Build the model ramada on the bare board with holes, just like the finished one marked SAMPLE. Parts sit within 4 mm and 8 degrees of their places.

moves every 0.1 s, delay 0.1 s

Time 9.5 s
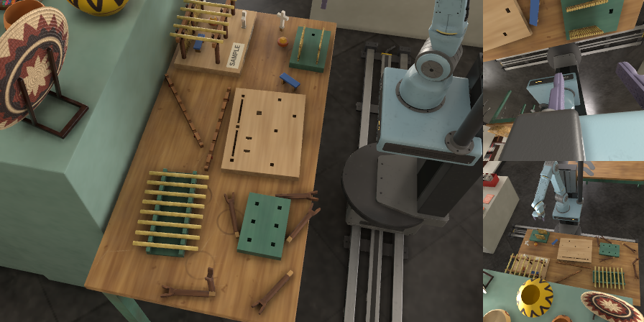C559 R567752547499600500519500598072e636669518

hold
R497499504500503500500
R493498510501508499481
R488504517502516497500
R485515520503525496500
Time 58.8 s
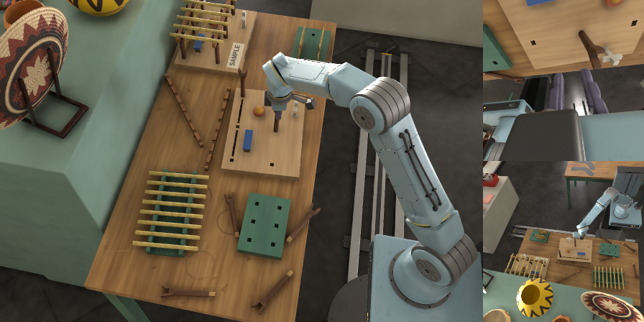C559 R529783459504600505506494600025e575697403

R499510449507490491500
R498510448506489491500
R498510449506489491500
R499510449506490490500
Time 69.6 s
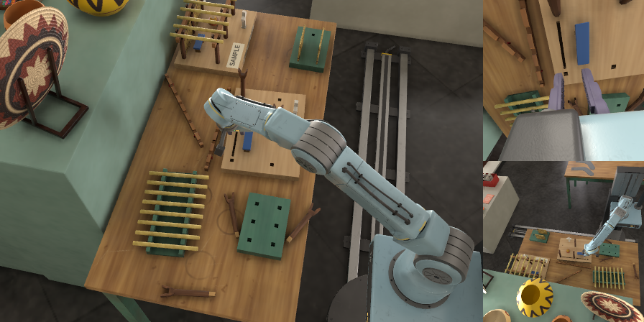C559 R494797454510597521599492494026e545719392

R498512444466495498500
R499512445466495499500e504514520
R498513445466496500500
R499514446466496500500
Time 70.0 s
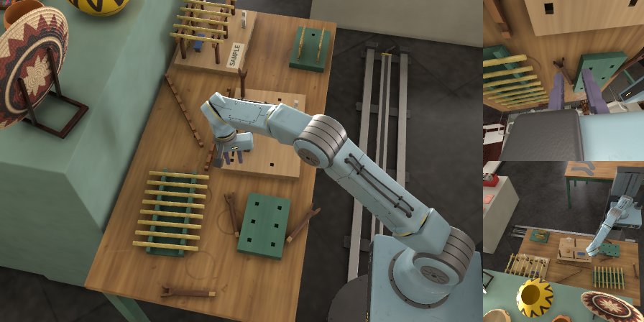C559 R493802429512595473599489507026e547722398

R498517448466496501500
R498521456467497502500
R499524465471498502500
R499524477480498501500
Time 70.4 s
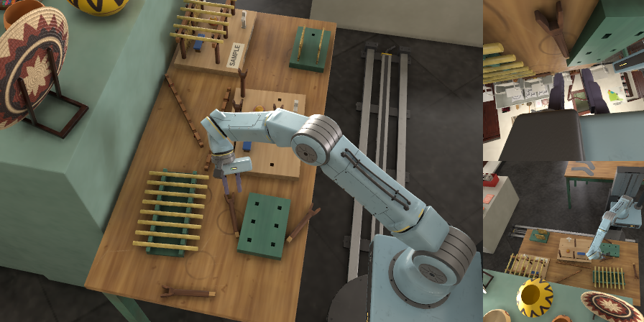C559 R492809408514572432599497517026e547733406

R500519488489499501500
R500511496
R500504499
hold
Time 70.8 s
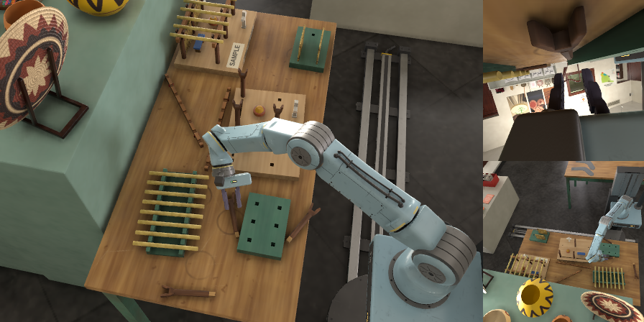C559 R492817401514557419598502519026e545744409

hold
R500511500
R500520500
R501521501
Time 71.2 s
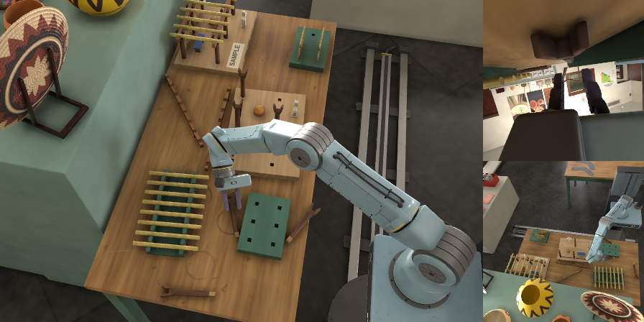C559 R492820401514557419598501519026e545746409

R502514501500500500500
R502507500
hold
hold
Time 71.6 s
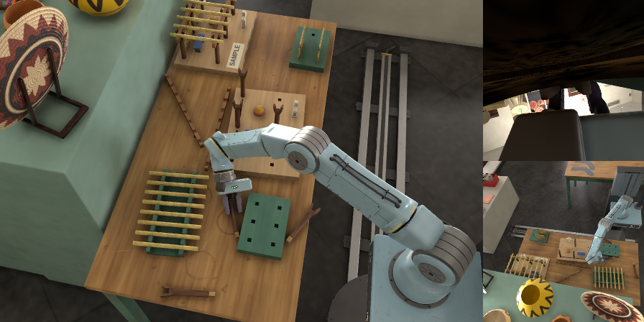C559 R493825401514557419598501519026e544750410

R500500500500500500474
hold
hold
hold
hold
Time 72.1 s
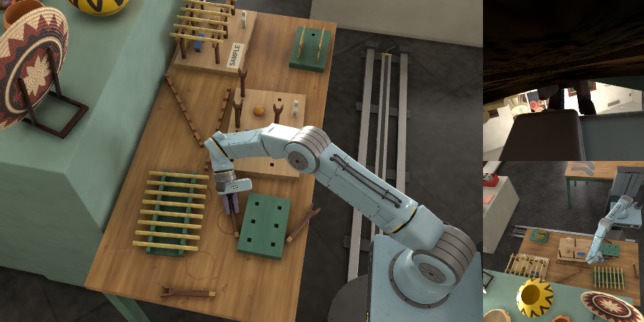C559 R493825401514557419598501519015e544750410

hold
hold
hold
R500488500
R500477501501500500500
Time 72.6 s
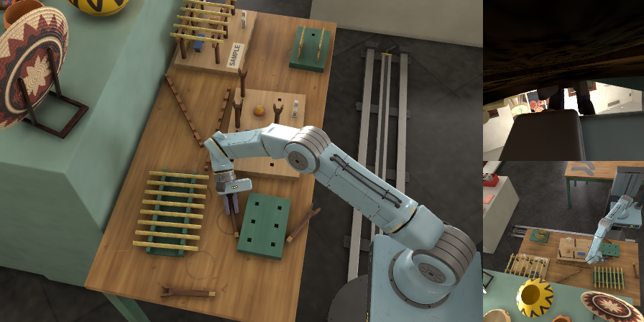C559 R493825401514557419598501519015e544750410

R502471504506500499500
R505473507513501499500
R510474513522502499500
R515476520528502498500
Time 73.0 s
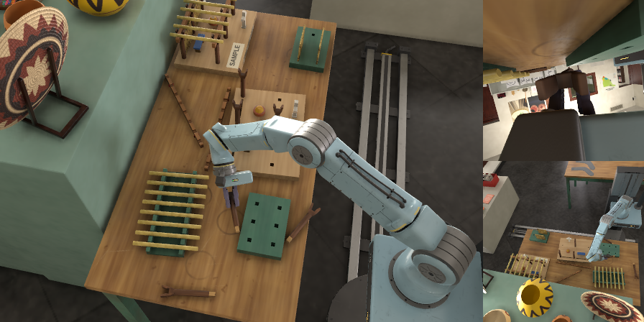C559 R494814403514565425598499518015e546737407

R519479525532503498500
R521482529533504499500
R523484530532504500500
R523486531533504500500
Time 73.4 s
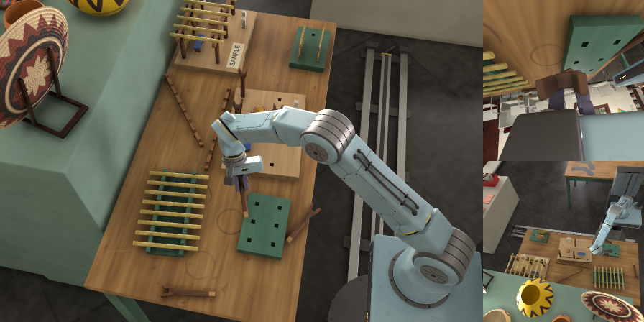C559 R502805413513591460599491510015e551714395

R523486531533505500500
R523487532532505501500
R525488533533504502500
R525489532533504503500
